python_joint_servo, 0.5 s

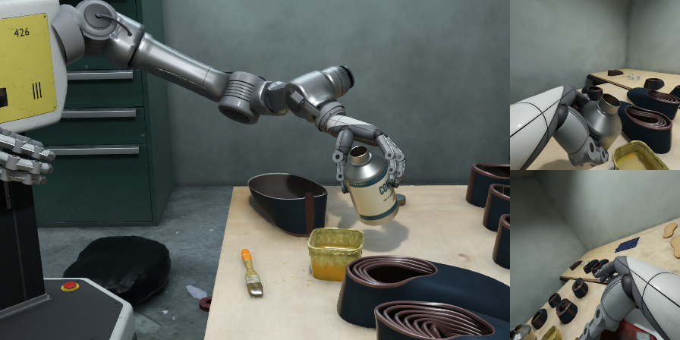R joints 25 57 -6 117 -122 47 -92, 626 -196 298, 37 86 -35, 92 -39 3, 104, tips 9 -10 133, 25 112 135, 7 113 135, -11 113 131. L joints 37 49 -13 80 -139 50 -126, 806 352 148, 46 -40 -79, -83 -51 -23, 71, tips 12 -9 134, 25 -96 136, 6 -97 135, -12 -95 131. Torso joints 467. Camera 1698 -729 644, -70 63 -32, 68 74 -3
right.servo_j([0.439, 0.998, -0.097, 2.049, -2.132, 0.816, -1.607])
right.gripper.move(0.104)
right.move_thumb(0.009, -0.010, 0.133)
right.move_index(0.025, 0.112, 0.135)
right.move_middle(0.007, 0.113, 0.135)
right.move_ring(-0.011, 0.113, 0.131)
left.servo_j([0.644, 0.851, -0.220, 1.395, -2.424, 0.865, -2.193])
left.gripper.move(0.071)
left.move_thumb(0.012, -0.009, 0.134)
left.move_index(0.025, -0.096, 0.136)
left.move_middle(0.006, -0.097, 0.135)
left.move_ring(-0.012, -0.095, 0.131)
torso.move(0.467)

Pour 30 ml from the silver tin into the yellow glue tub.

right.servo_j([0.438, 0.999, -0.096, 2.050, -2.131, 0.815, -1.607])
left.servo_j([0.722, 0.857, -0.356, 1.505, -2.725, 1.025, -2.180])
left.gripper.move(0.056)
left.move_thumb(0.014, -0.043, 0.128)
left.move_index(0.024, -0.077, 0.135)
left.move_middle(0.006, -0.086, 0.134)
left.move_ring(-0.011, -0.090, 0.131)
